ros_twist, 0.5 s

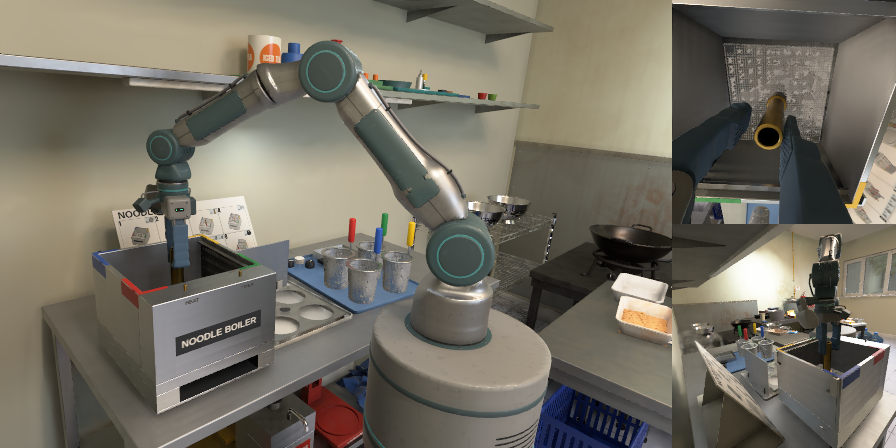R 452 443 234, -1 -1 -100, 100 -1 -1, 41. Base. Camera -539 642 602, 82 -51 -27, -51 -86 6

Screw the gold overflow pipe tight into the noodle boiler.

twist: {linear: {x: -0.017, y: 0.026, z: -0.001}, angular: {x: -0.01, y: 0.00, z: 2.17}}
gripper: {position: 0.041}
cmd_vel: {linear: {x: 0.000, y: 0.000}, angular: {z: 0.000}}
